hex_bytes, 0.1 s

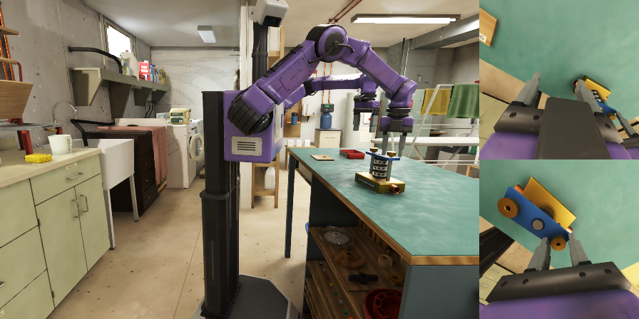R 533 162 837, 0 100 0, 84 0 -54, 37. L 563 106 1106, 0 100 -1, 45 0 -89, 71. Base. Camera 307, 0 22 98, 100 0 0

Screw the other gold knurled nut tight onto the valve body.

8047FF7FE8027FF5459AD8008008008008008003F1800800800
